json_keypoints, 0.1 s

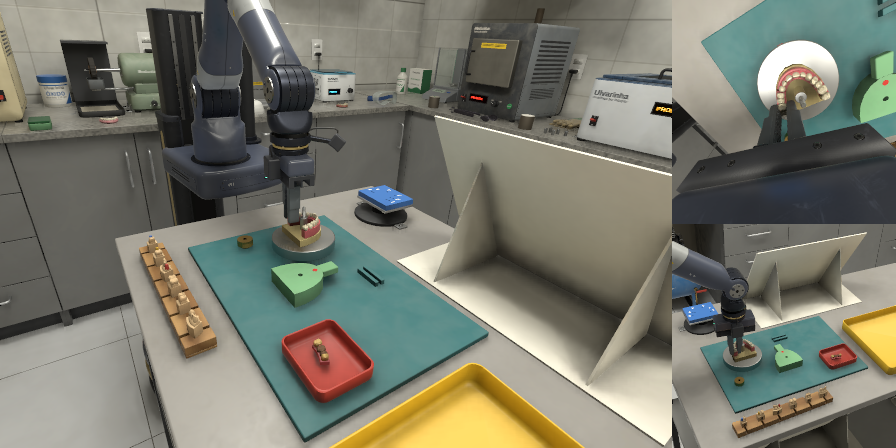R 530 -84 68, 0 1 -100, 97 -26 0, 11. Camera 1068 -458 375, -66 60 -45, 65 75 5
{"arm": {"points": [529.7, -85.2, 188.2, 515.2, -80.4, 68.1, 545.0, -88.4, 68.2]}}

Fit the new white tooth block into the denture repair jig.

{"arm": {"points": [527.9, -85.5, 185.5, 517.6, -81.4, 65.6, 536.9, -86.8, 65.4]}}
